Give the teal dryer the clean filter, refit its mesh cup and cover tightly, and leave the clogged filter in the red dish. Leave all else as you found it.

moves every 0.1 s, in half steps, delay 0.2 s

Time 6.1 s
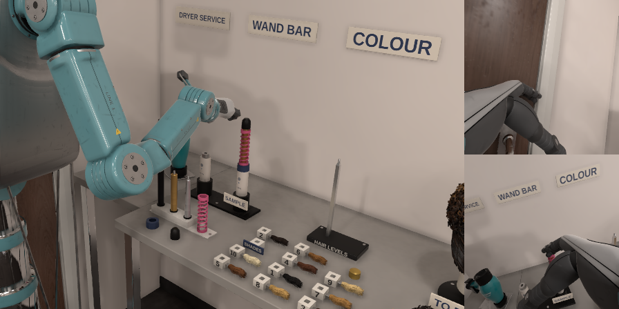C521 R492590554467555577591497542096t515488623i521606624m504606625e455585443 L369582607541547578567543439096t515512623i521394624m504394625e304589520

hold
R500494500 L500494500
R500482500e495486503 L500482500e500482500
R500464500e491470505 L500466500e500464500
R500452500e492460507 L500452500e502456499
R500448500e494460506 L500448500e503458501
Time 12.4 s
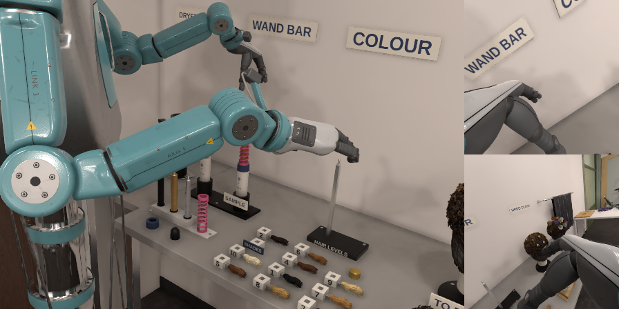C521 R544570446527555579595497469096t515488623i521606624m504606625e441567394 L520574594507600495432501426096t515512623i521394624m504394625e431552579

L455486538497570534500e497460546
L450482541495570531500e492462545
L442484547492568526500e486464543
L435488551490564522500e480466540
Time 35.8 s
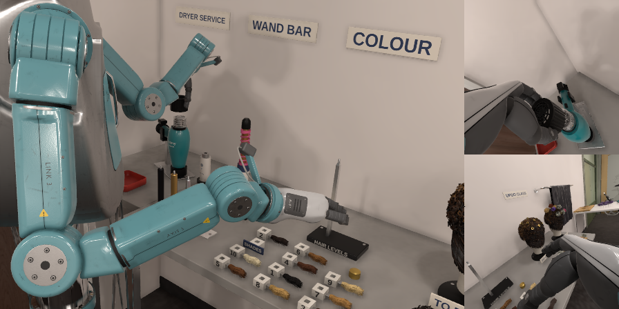C521 R544601446527555579595497469096t515488623i521606624m504606625e441598395 L462601629501600500579500438051t515487624i521420625m504423625e445587560

L474564434500530500500e420556441
L477582442500532500500e397554452
L480592451500532500500e391544463
L484598461498532501500e393530473
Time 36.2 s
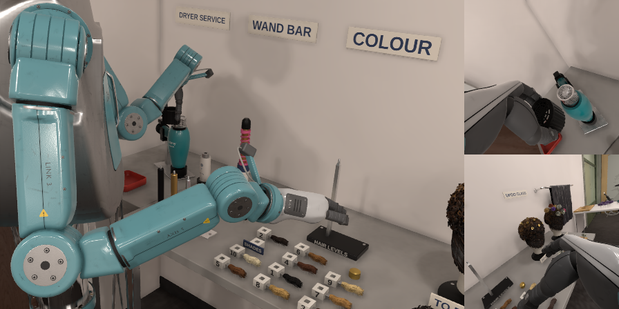C521 R544601446527555579595497469096t515488623i521606624m504606625e441598395 L457613615500600500564500423051t515487624i521420625m504423625e429599547

L487600466498532501500e403520474
L490602476500532500500e415512474
L493602481499532498500e416506496
L495596487499530498500e414498528
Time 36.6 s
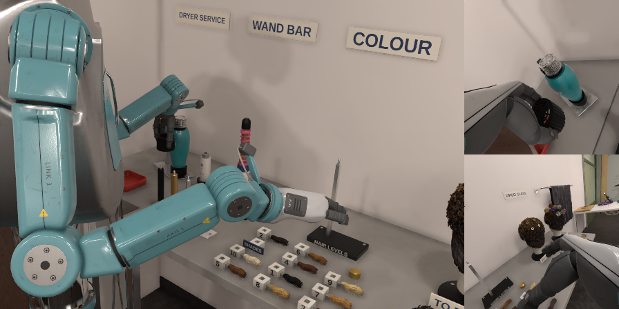C521 R544601446527555579595497469096t515488623i521606624m504606625e441598395 L454634608499600500544500410051t515487624i521420625m504423625e409603541

L495590491499528498500e422492549
L497576495500522500500e443488548
L499562498500518500500e462488541
L500548500501512497500e477490532
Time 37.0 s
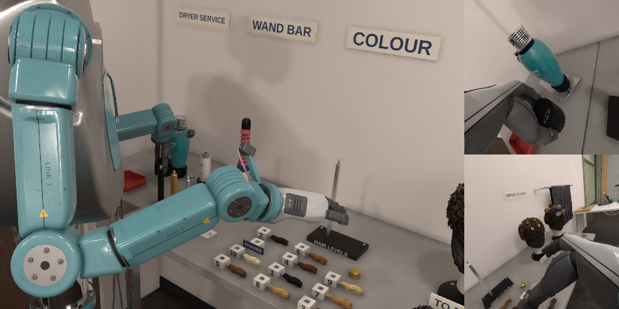C521 R544601447527555579595497469096t515488623i521606624m504606625e441598395 L453653606499600500525500403051t515487624i521421625m504423625e393602549

L498538501499508498500e488496519
L500526500e497500507
L502518499
hold
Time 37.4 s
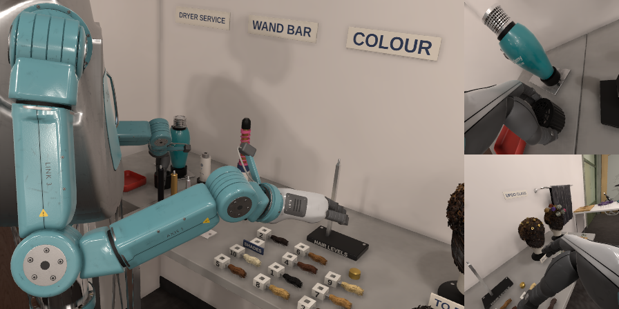C521 R544601447527555579595497469096t515488623i521606624m504606625e441599395 L453662605500600499518499402051t515487624i521421625m504423625e390601553

L500502500
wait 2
L500502500
Lt501483498i499511499m501506499
L500500500t501500500i500501500m500501500
Lt500501500i500499500m500499500
L500498500t500501500i500498500m500498500
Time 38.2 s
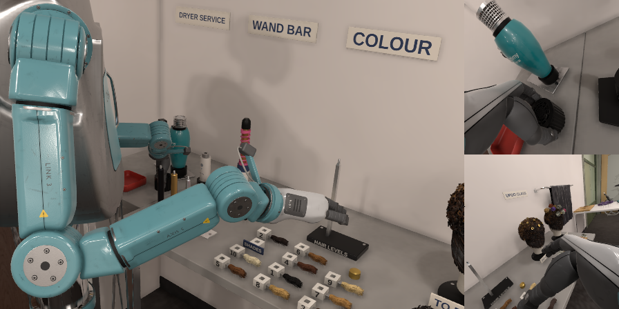C521 R544601446527555579595497469096t515488623i521606624m504606625e441599395 L453663605500600499518500402051t515487624i521420625m504423626e391601553

L500492500t500501500i500498500m500497500
L500482500t500502500i500497500m500497500
L500464500502498499500t500505500i500494500m500493500
L499440503502496496500t500503500i500495500m500495500
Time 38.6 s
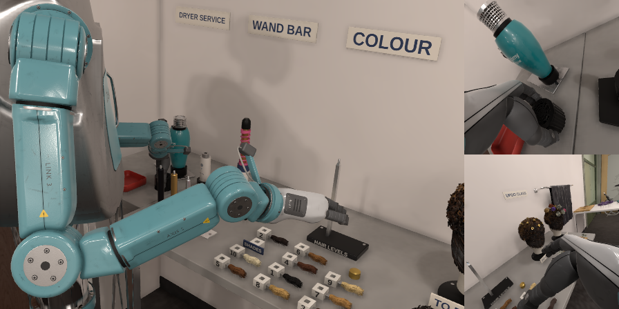C521 R544601446527555579595497469096t515488623i521606624m504606625e441599395 L453662605500600499518499402056t515490624i521418625m504420626e390601553

L499418503504492491500t500501500i500499500
L498402504504486488500t500499500e488496500
L500392507505484485500e498498504
L502390515506482483500e508500509
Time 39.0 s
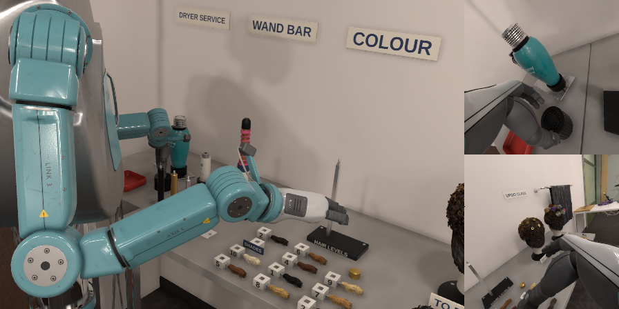C521 R544601446527555579595497469096t515488623i521606624m504606625e441599395 L453650606503600501521501402065t515494625i521413625m504415626e389601552

L505394525506482483500
L509396534506482483500
L512406547507482484500
L515420561507484484500
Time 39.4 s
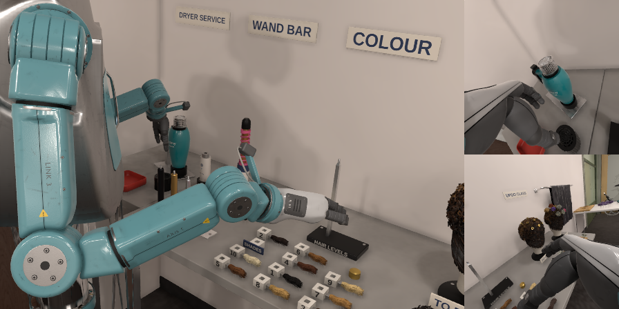C521 R544601446527555579595497469096t515488623i521606624m504606625e441598395 L454625610517598507535501406064t515493624i521414626m504415626e392601555

L522446571507484484500e543490544
L524476574505486485500
L522500568504488488500
L519518551504490491500
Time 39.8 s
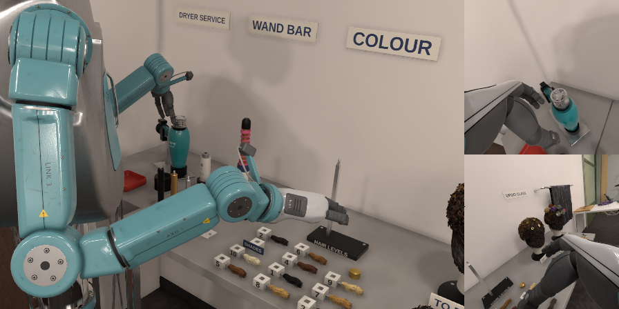C521 R544601446527555579595497469096t515488623i521606624m504606625e441598395 L458610623527595515546501411064t515493624i521414626m504415626e401599564

L517532532503494493500
L515538517
L511536507
L508526505
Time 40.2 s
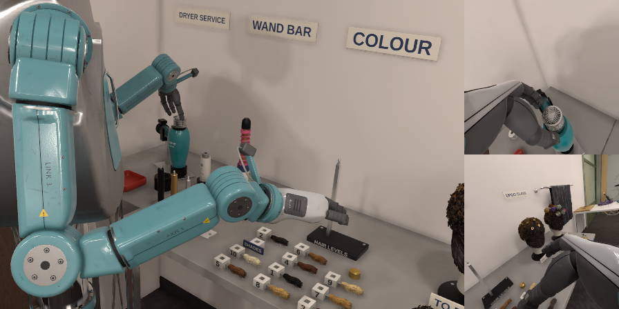C521 R544601446527555579595497469096t515488623i521606624m504606625e441598395 L462614633531593518551499414064t515493625i521414626m504415626e404599564

L504516502
hold
hold
hold
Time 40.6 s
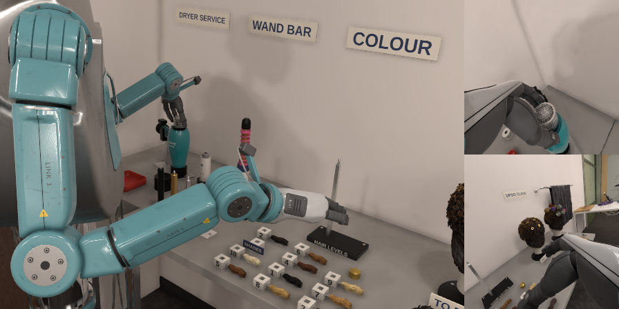C521 R544601446527555579595497469096t515488623i521606624m504606625e441598395 L463619634532593518551500414064t515493625i521414626m504415626e405599564

L501502502t500495500i500505500m500506500
Lt500489500i500511500m500511500
Lt500489500i500512500m500512500
L500496500t500489500i500512500m500513500
L500486500t500490500i500512500m500511500
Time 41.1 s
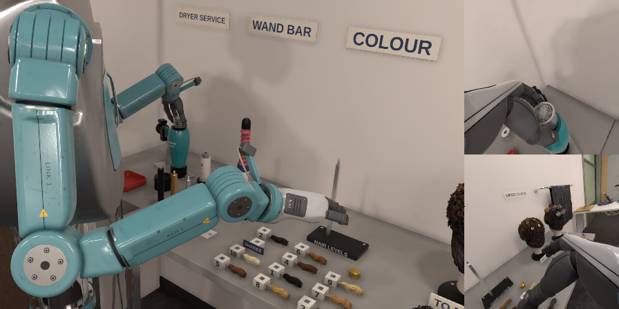C521 R544601446527555579595497469096t515488623i521606624m504606625e441598395 L464619635532593518551499414049t515486625i521422626m504422626e405599564

L500476500t500499499i500501499m500501499
L500460500t501491498i500503498m500501498
L498448501t501484497i499506498m500502498e508492521
L486452499500498500500t501484497i499508498m500504498e499492517
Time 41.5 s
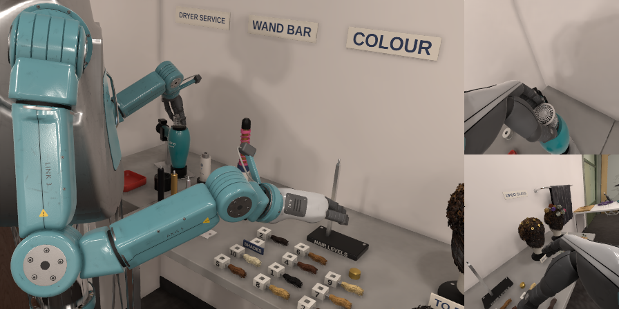C521 R544601446527555579595497469096t515488623i521606624m504606625e441598395 L463616634532593518551499414041t515484625i521428626m504428626e406599565

L469466495500496500500t501484497i499511498m500507498e485498507
L448492491500494500500
L436522490500494500500
L433556489500494500500
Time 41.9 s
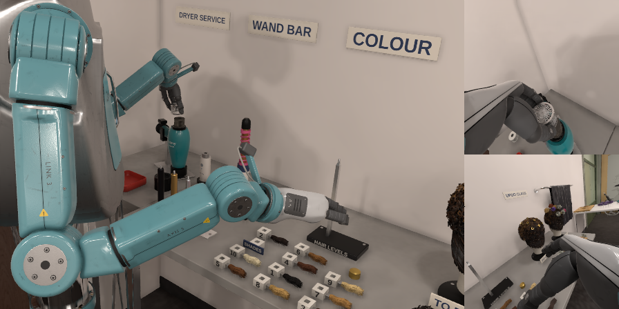C521 R544601446527555579595497469096t515488623i521606624m504606625e441598395 L459607634532593519553500415039t515481624i521428625m504427625e403598566

L437580489501492502500
L445596491501490502500e442504451
L458602492500492500500e441496475
L469608495500492500500e458496481
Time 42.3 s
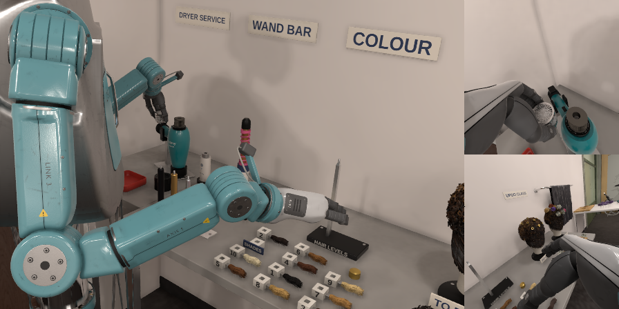C521 R544601446527555579595497469096t515488623i521606624m504606625e441598395 L445620631530593521557500418039t515481624i521428625m503428625e390600556

L479608496500492500500e473496490
L486604497500492500500e486496499
L489596497500494500500
L492582498500494500500
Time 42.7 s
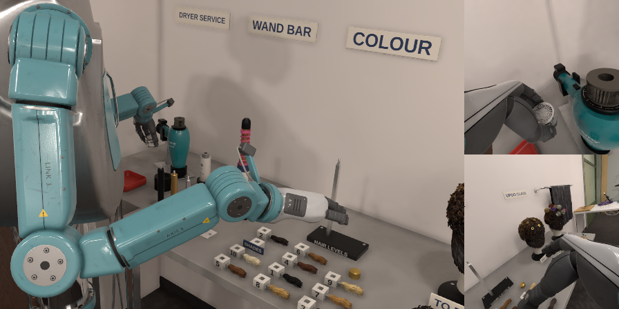C521 R544601446527555579595497469096t515488623i521606624m504606625e441598395 L440640631529593522562500421039t515481624i521428625m503428625e384600553

L497566499500494500500
L500552500e515502502
L500542500
L500530500
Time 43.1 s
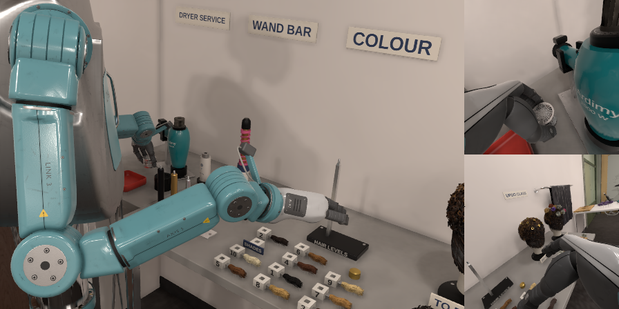C521 R544601446527555579595497469096t515488623i521606624m504606625e441598395 L438659630528593524565500424039t515481624i521428625m503428625e387600552

L502520499
L500510500
hold
hold
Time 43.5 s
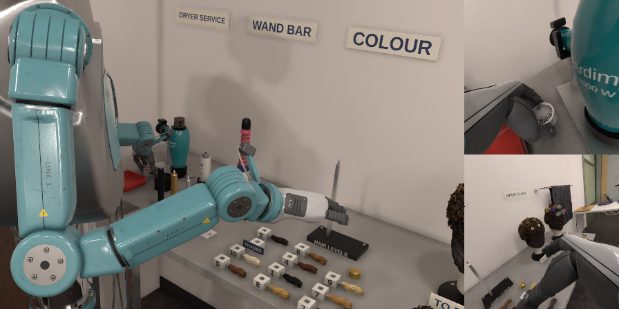C521 R544601446527555579595497469096t515488623i521606624m504606625e441598395 L438665630528593524565500424039t515481624i521428625m503428625e389601553

Lt500484497
hold
hold
hold
L498500501t500492499i500505499m500503499
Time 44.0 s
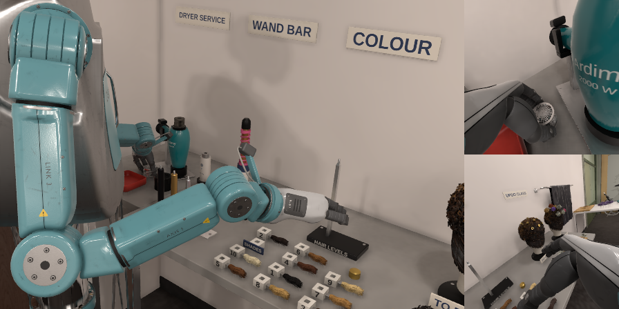C521 R544601446527555579595497469096t515488623i521606624m504606625e441598395 L438665630528593524565500424039t515481624i521428625m503428625e389601553

Lt501500500i500500501m500501500
L500498500t500501500i500499500m500499500
L500496500t500501500i500498500m500498500
L499488498t500501500i500498500m500497500
L498478497t500502500i500497500m500497500
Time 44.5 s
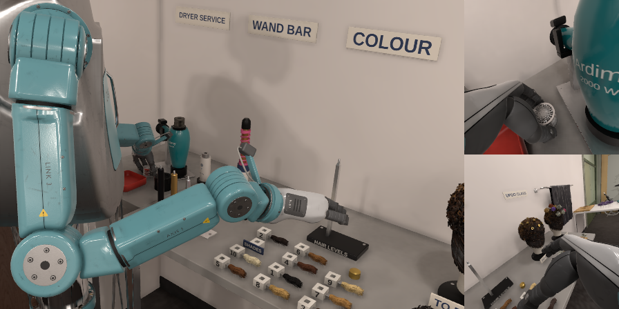C521 R544601446527555579595497469096t515488623i521606624m504606625e441598395 L438665630528593524565500424042t515484624i521427626m503427625e388601553

L497458495t500504500i500495500m500495500
L497438495500502500500t500502500
L504420495500506500500m501497500e474492506
L515406498500508500500e481492516
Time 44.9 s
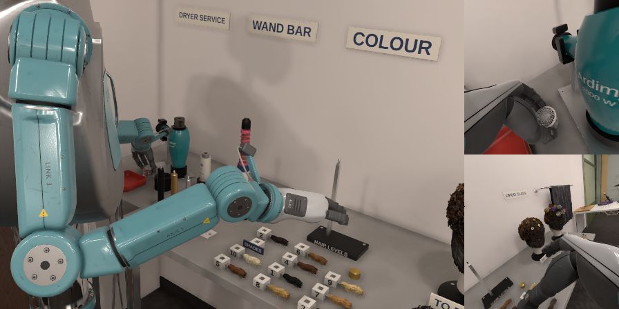C521 R544601446527555579595497469096t515488623i521606624m504606625e441598395 L437660630528593524566500424048t515486624i521423626m503423625e386600552

L527402502500510500500e497494523
L537404503500510500500e513496530
L545406506500508500500e525498538
L549408508500508500500
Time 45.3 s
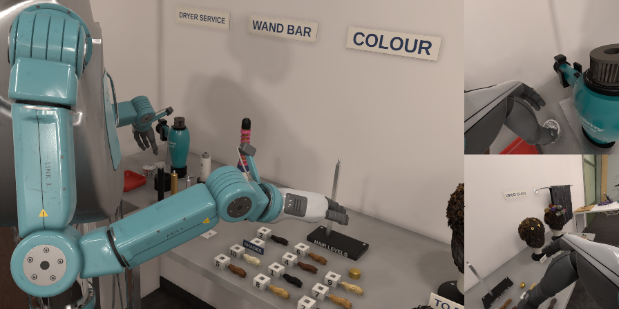C521 R544601446527555579595497469096t515488623i521606624m504606625e441598395 L440641629529593523561500421051t515487624i521421626m504420625e383599554

L550416510500508500500
L550426510500508500500
L548442511500508500500
L544458511500506500500
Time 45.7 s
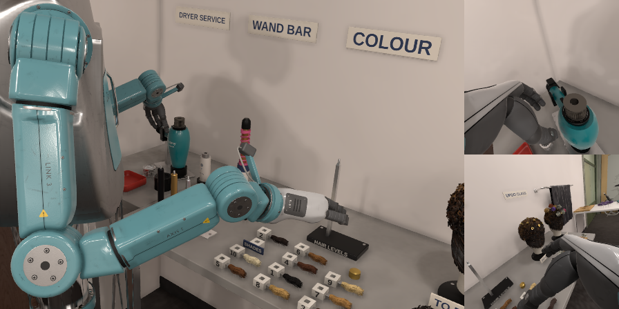C521 R544601446527555579595497469096t515488623i521606624m504606625e441598395 L451620631530593521556500417051t515487624i521421626m504420625e392598565

L537482511500504500500e529492525
L529502510500504500500
L521520508
L516530507
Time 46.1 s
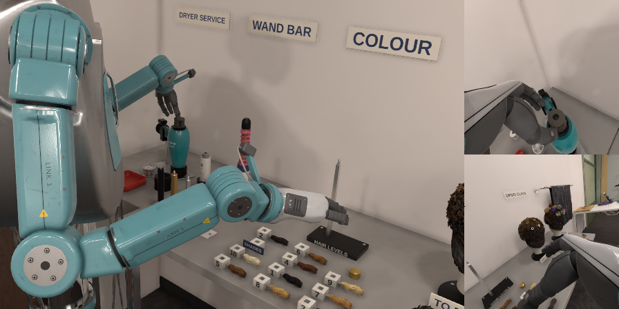C521 R544601446527555579595497469096t515488623i521606624m504606625e441598395 L459613633531593520553500415051t515487624i521421626m504420625e398597569

L510528505
L507518503
L503510501
hold
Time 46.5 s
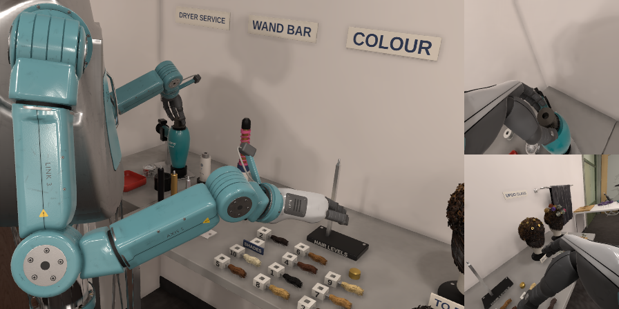C521 R544601446527555579595497469096t515488623i521606624m504606625e441598395 L463618635531593519552500415051t515487624i521421626m504420625e400597569

hold
hold
Lt500494500i500506500m500506500
L499502498t500488500i500511500m500511500
L499500498t500488500i500512500m500512500
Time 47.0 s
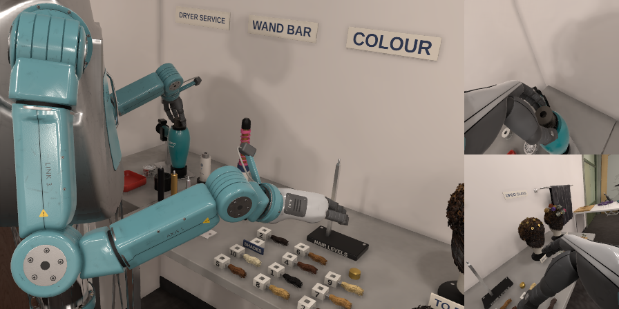C521 R544601446527555579595497469096t515488623i521606624m504606625e441598395 L463619635531593519552500415051t515486624i521421626m504420625e401597569

L500496500t500489500i500513500m500512500
L500488500t500501500i500502500m500503500
L500478500t501495499i500502499m500499499
L497466499t501489497i500503498m500500498
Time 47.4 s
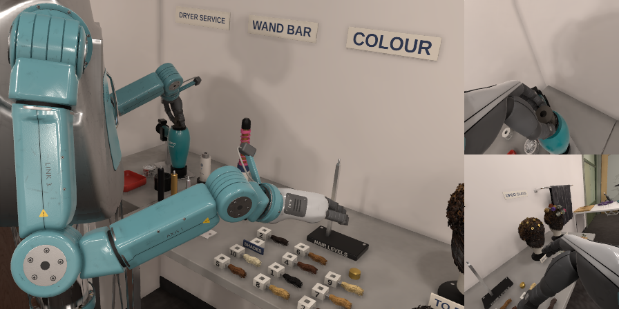C521 R544601446527555579595497469096t515488623i521606624m504606625e441598395 L463618634531593519552500415032t515479625i521433626m504432626e401597569

L495458499500498500500t501487497i500506498
L486468492500496500500t501490498m500503499
L474486483500496500500t501489498i499510498m500506499e479500496
L456514473500494500500
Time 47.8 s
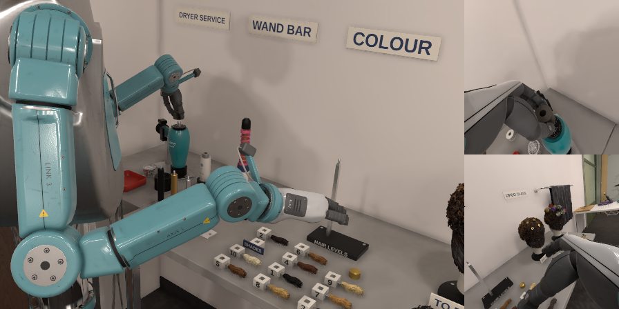C521 R544601446527555579595497469096t515488623i521606624m504606625e441598395 L462611634531593520553500415031t515476624i522431626m504430625e401596570

L444536466500492500500i499509498
L438556463500490500500
L437566461500490500500
L436574459500490500500e434504437
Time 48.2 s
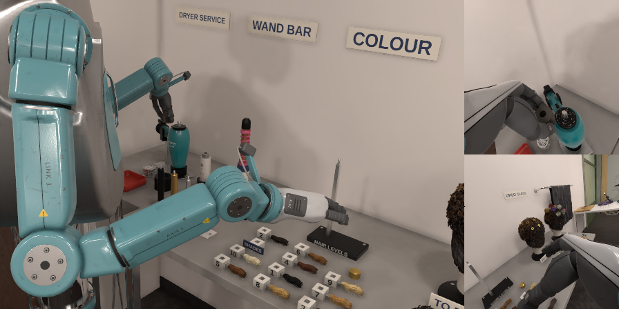C521 R544601446527555579595497469096t515488623i521606624m504606625e441598395 L451617627530593521557500418030t515477624i521432626m504432625e391599562

L436576459500488500500e436496443
L437576461500488500500e432486461
L440576462500490500500e432476480
L442576465498490501500e440476485
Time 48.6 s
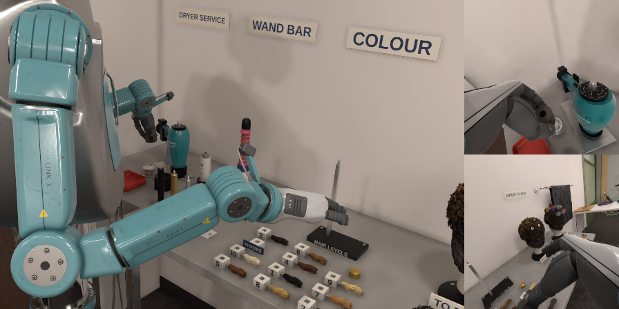C521 R544601446527555579595497469096t515488623i521606624m504606625e441598395 L438633618529593524564500423030t515477624i521432626m504432625e377598550

L445572467498490501500e453478488
L455560471500492500500e464482494
L465546477500494500500e475488494
L477532486
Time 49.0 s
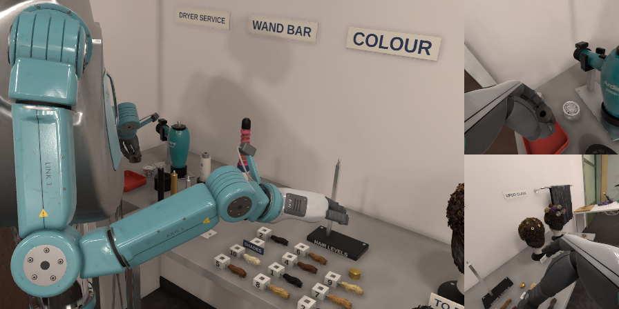C521 R544601446527555579595497469096t515488623i521606624m504606625e441598395 L427647612527593525569500427030t515477624i521432626m504432625e368594548

L486520492500498500500
hold
L499502498
hold
